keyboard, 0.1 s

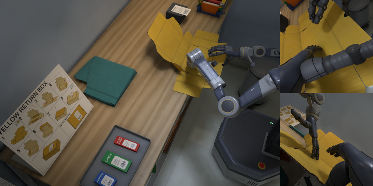R 434 1175 1144, -73 68 3, -68 -73 2, 96, tips 14 -17 121, 21 106 124, 4 107 126, -13 107 121, -28 105 102. L 294 1198 1039, -6 98 -18, -27 -19 -95, 96, tips 122 -1 31, 26 -136 104, 7 -156 98, -13 -139 103, -33 -114 95. Base. Camera 2008, -1 79 61, 100 1 0

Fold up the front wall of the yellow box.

R> a2 r2 w1 l2 x1 thumb 0 1 0 L> middle -2 0 0 ring -2 2 2
